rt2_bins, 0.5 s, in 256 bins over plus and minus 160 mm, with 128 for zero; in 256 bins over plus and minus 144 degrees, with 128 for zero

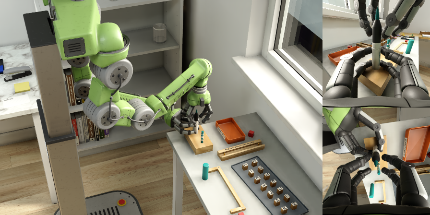R 457 -90 129, 0 0 -100, 99 -10 0, 25, tips 19 -21 147, 18 21 147, -18 21 146, -18 -21 146. L 456 -68 67, 58 -82 0, -82 -58 0, 12, tips 19 14 145, 18 -14 146, -18 -15 146, -18 14 145. Base. Camera -183 -1490 1382, 25 75 -61, 95 -33 -1

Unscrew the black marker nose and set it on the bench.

0 128 128 128 128 128 128 224 128 132 128 128 124 128 128 124 128 128 132 128 128 128 128 128 128 128 254 128 128 128 128 128 128 128 128 128 128 128 128 128 128 128
